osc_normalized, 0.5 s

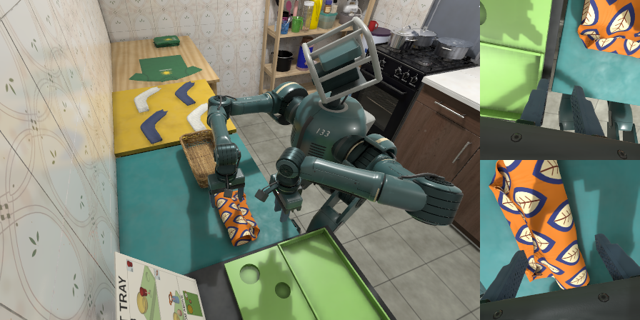R 475 23 103, 0 0 -100, 98 -20 0, 86. L 380 191 164, 0 0 -100, -21 -98 0, 30. Base. Camera 741 532 810, -39 -63 -67, -86 51 2

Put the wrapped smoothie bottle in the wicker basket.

[-0.035, 0.011, -0.490, -0.002, -0.057, 0.083, -0.56, 0.000, 0.000, 0.000, 0.000, 0.000, 0.000, 0.46, 0.000, 0.000, 0.000]
